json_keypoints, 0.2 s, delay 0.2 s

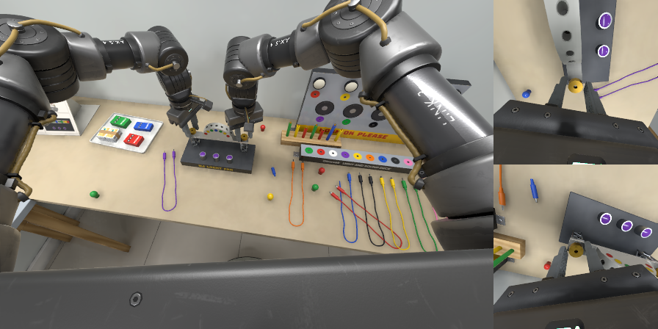R 576 -15 110, 0 0 -100, -33 94 0, 33. L 612 173 110, 0 0 -100, -87 50 0, 33. Base. Camera 120 -3 641, 54 -2 -84, -4 -100 0
{"right": {"points": [576.3, -14.7, 230.4, 585.1, -39.6, 110.4, 567.5, 10.2, 110.4]}, "left": {"points": [611.5, 172.8, 229.9, 588.8, 186.2, 109.8, 635.0, 159.7, 109.9]}, "base": [0.0, 0.0, 0.000]}

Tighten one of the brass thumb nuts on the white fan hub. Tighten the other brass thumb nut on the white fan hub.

{"right": {"points": [575.9, -13.8, 231.7, 600.5, -23.2, 111.7, 551.2, -4.2, 111.7]}, "left": {"points": [611.3, 172.5, 230.1, 586.3, 164.0, 110.1, 636.5, 181.8, 110.1]}}
